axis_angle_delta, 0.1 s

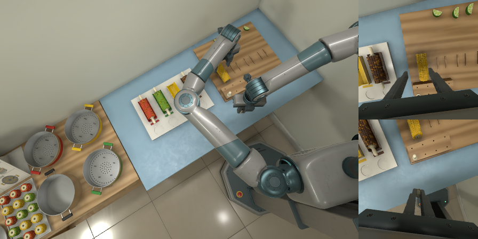R 400 182 141, -1 0 -100, -26 -96 1, 14. L 671 190 115, 0 1 -100, 20 -98 -1, 70. Base. Camera 187 499 1086, 26 -1 -96, -27 -96 -7

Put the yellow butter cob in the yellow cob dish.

right position: 0.0 0.0 0.0; rotation: 0.60 -0.78 0.15 0.1; gripper: 0.0
left position: 0.4 -2.0 -0.7; rotation: -0.79 -0.47 -0.39 0.6
base: 0.0 0.0 0.0
